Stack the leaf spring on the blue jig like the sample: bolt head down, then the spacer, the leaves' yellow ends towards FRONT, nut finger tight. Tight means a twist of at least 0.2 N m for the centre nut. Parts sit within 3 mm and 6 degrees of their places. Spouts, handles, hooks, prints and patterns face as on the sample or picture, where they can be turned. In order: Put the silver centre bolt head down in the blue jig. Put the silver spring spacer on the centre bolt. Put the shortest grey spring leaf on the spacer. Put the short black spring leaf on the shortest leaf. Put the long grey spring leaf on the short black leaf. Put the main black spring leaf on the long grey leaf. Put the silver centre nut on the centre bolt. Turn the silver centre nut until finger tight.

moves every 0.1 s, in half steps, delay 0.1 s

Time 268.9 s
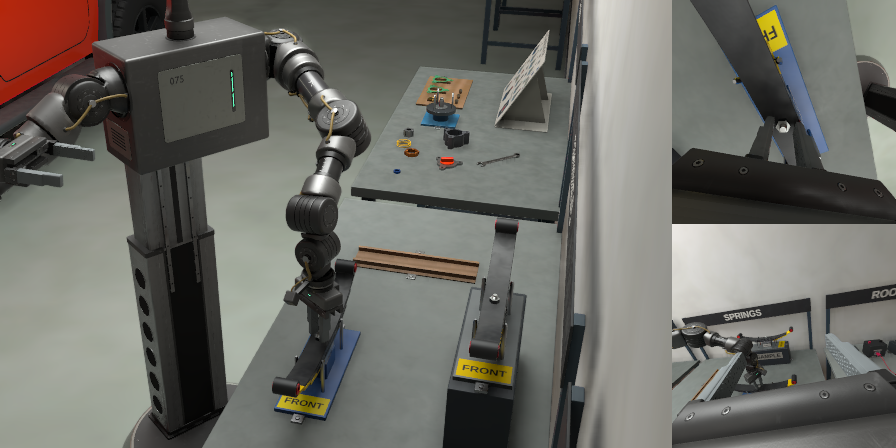C529 R389648568598507482482494402110e304697605 L490767608500600500423500564027e503670661

L500500500500382500500
L500502502500380500500
L500500500500378500500
L500500500500380500500
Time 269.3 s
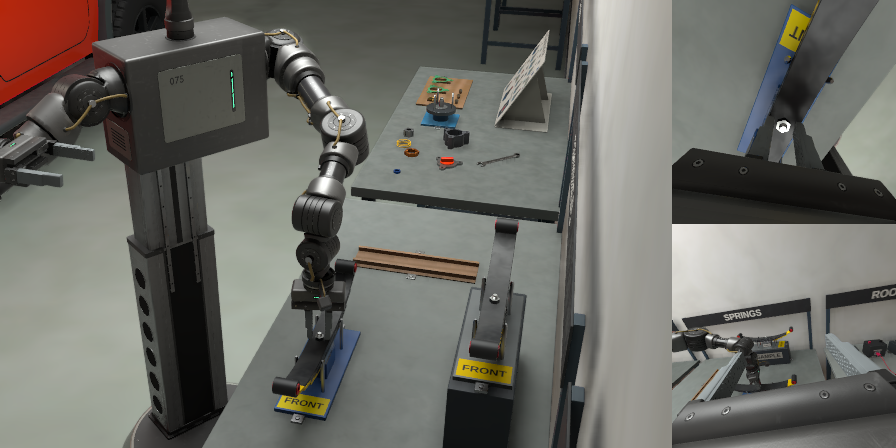C529 R389647568598507482482494402110e304697605 L490767608500600500401500486027e504675662

L500500500500380500500
L500500500500380500500
L500500502500380500500
L500500502500382500500e500506500
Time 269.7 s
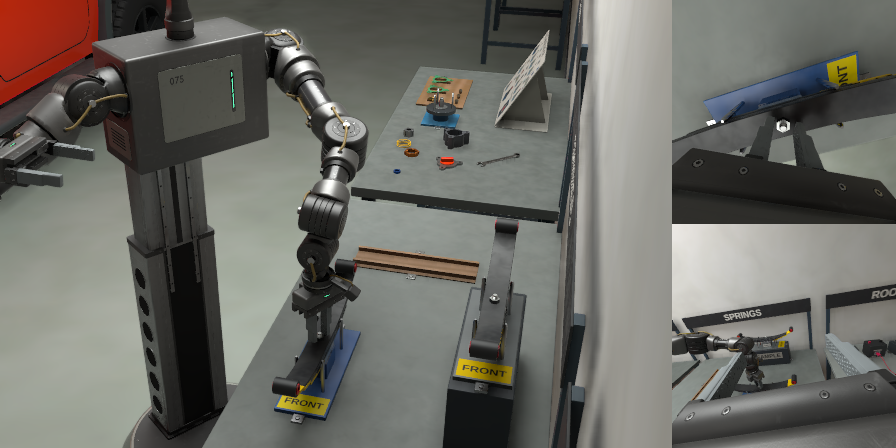C529 R389648568598507482482494402110e304697605 L490767608500600499444499417027e504680663

L500500502500380500500e500496496
L500498500500378500500
L500498500500378500500e498502498
L500500500500380500500e498498498
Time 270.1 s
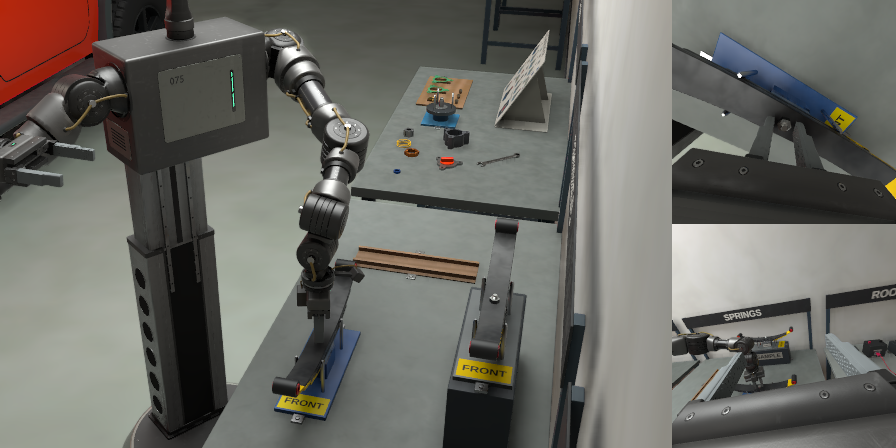C529 R389648568598507482482494402110e304697605 L490768608500600500524500403027e504680664

L502498500500380500500
L500500502500380500500e498500498
L500502502500378500500e498496496
L500500498500380500500
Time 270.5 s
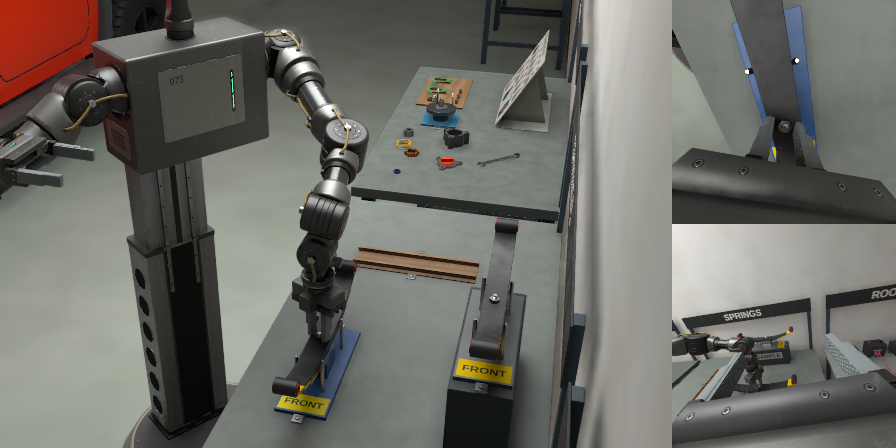C529 R389647568598507482482494402110e304697605 L490767608501600500588499453027e503680663

L500500500500380502500e500500500
L500500502500380502500e502498500
L500498500500380500500
L500500502500380500500e498510502
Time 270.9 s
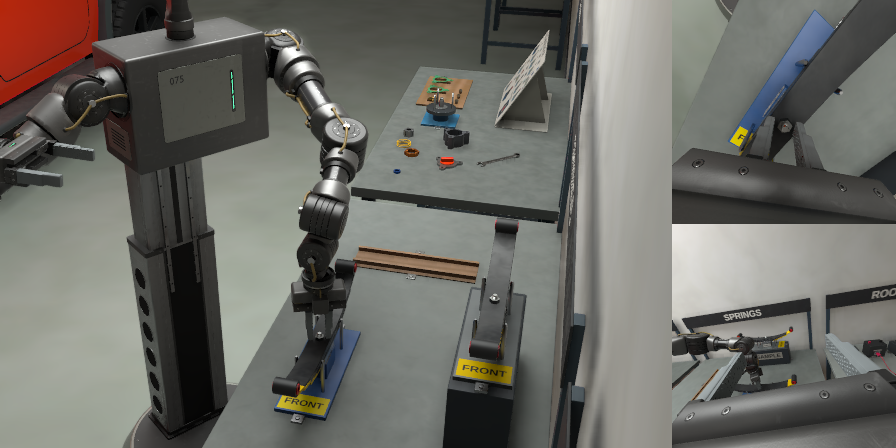C529 R389647568598507482482494402110e305696605 L490767608500600500594500534027e503680663

L500500502500380500500
L500500500500406500500
L500504500500448500500
L500504500500484500500
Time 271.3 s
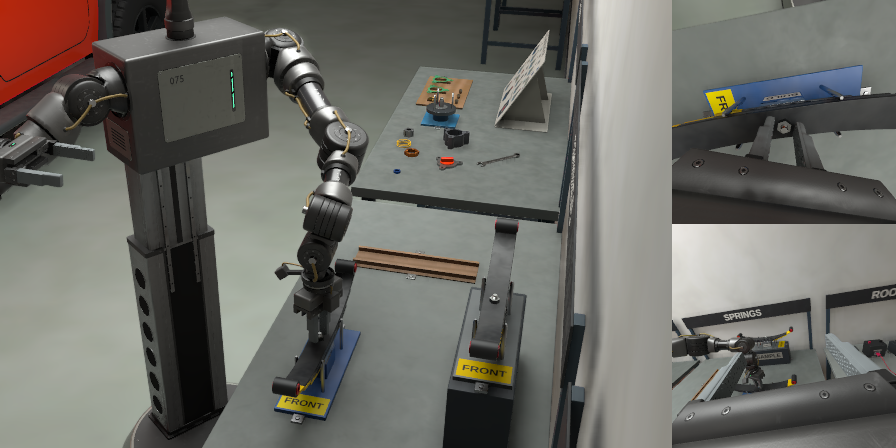C529 R389647568598507482482494402110e305697605 L490768608500600500556500583027e503683664

hold
hold
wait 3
L502502502
hold
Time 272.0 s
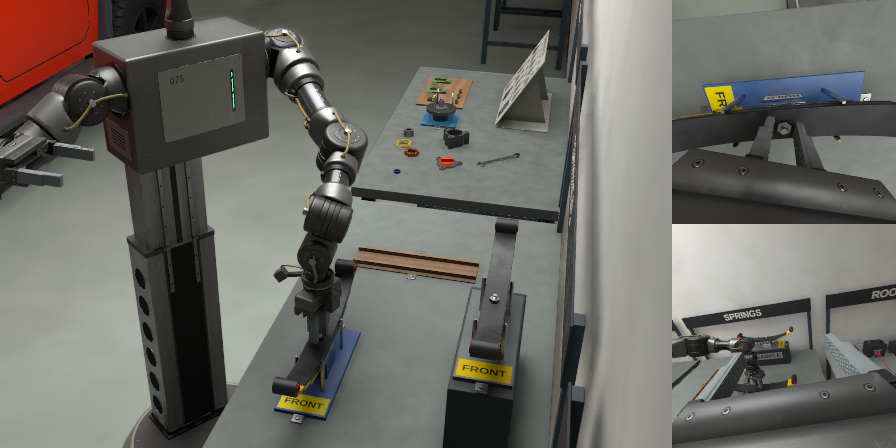C529 R389648568598507482482494402110e305697605 L490768608500600500555500583027e503683664

hold
L500500500
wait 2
L500500500500500500484
hold
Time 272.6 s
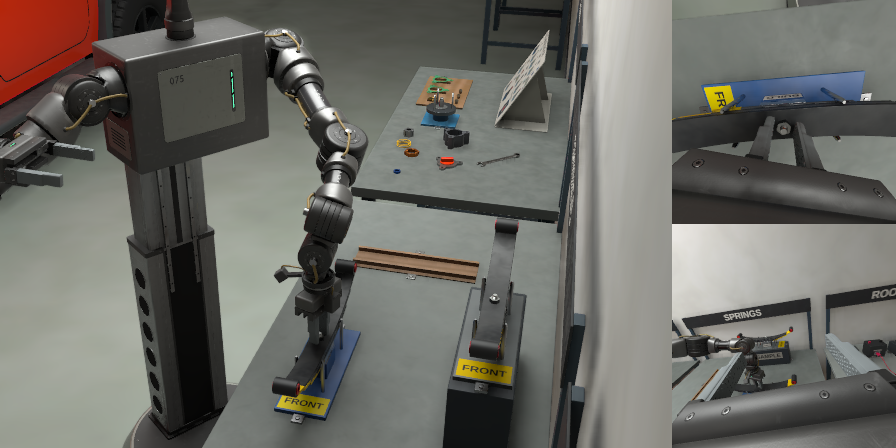C529 R389647568598507482482494402110e305697605 L490768608500600500555500583022e502683664

hold
hold
L500500500500524500500
L500500500500568500500
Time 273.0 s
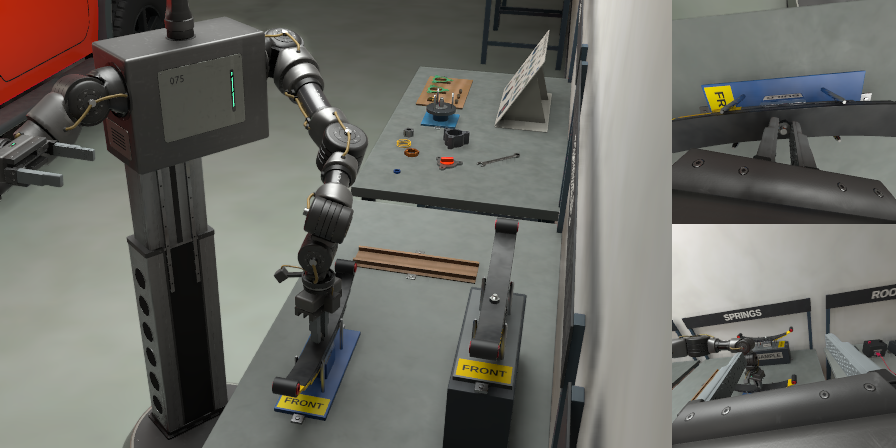C529 R389647568598507482482494402110e305697605 L490768608500600500559500580016e502683664

L500500500500602500500
L500500500500616500500
L500500500500616500500
L500498500500616500500e506474496
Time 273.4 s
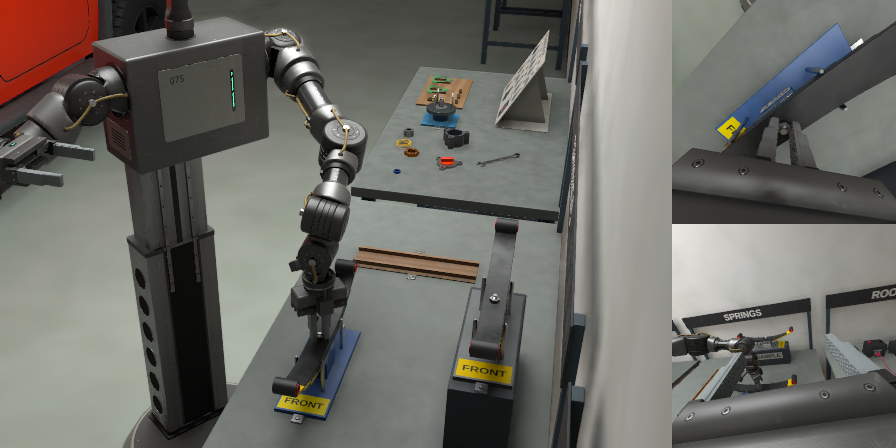C529 R389647568598507482482494402110e305697605 L490768608500600500598500519016e503680663

L500498500500618500500
L498498500500618500500
L498498500500616500500
L498498500500616500500
